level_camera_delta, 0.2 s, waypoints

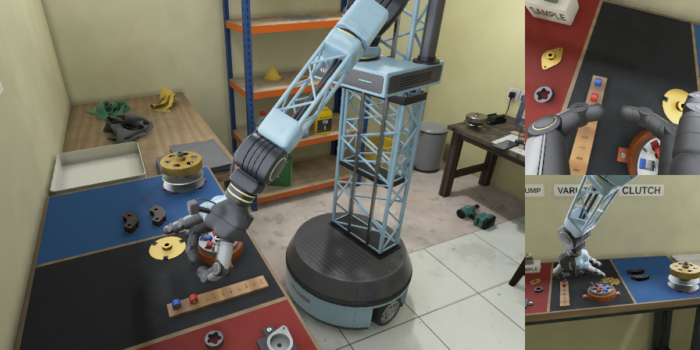R -156 555 612, -53 81 -24, -50 -7 86, 24, tips 0 -25 157, 30 123 159, 0 22 160, -30 124 157. Camera 616, -1 47 88, 100 2 0

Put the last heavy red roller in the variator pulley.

R497506466501512504501t500500500i500504497m500500500
